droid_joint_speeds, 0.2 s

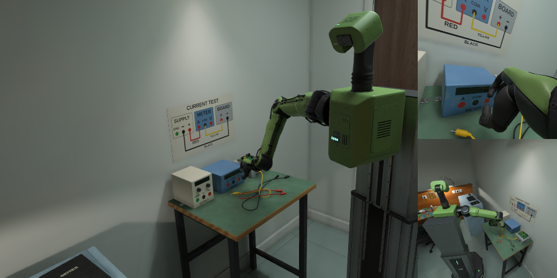R joints -59 77 109 -84 170, 209 -619 109, 27 -44 -86, -29 -89 36, 8, tips 17 30 106, 18 63 107, 6 44 74, -10 40 66. Torso joints 787. Base. Camera 869 795 801, -32 -90 -29, -93 35 -8

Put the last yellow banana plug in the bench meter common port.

[-0.02, 0.07, 0.05, 0.04, 0.00, 0.92, 0.000, 0.000, 0.000, 0.000, 0.000, 0.000, 0.000, 0.000, 0.000, 0.000, 0.000, 0.000, 0.000, 0.000, 0.000, 0.00]
